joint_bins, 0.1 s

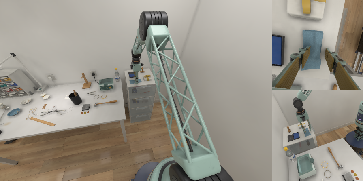R joints -1 55 75 0 53 -89, 965 22 157, -4 0 -100, -100 0 4, 54. Torso joints 143. Camera 62 194 829, 73 -14 -67, -19 -98 0

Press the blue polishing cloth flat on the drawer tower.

128 128 128 128 128 128 79 128
